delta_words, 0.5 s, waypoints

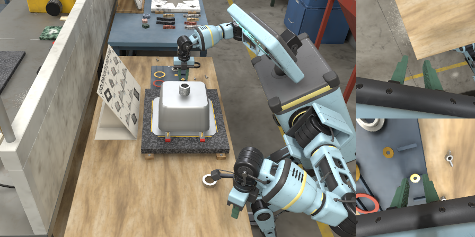R 63 1045 1642, 0 100 0, 100 0 4, 28. L 214 886 641, 0 100 0, 50 0 87, 31. Base. Camera 1076, 2 63 77, 100 -3 0

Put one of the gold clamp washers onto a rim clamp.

R down 5 tipaway 0 L right 0 B500500500
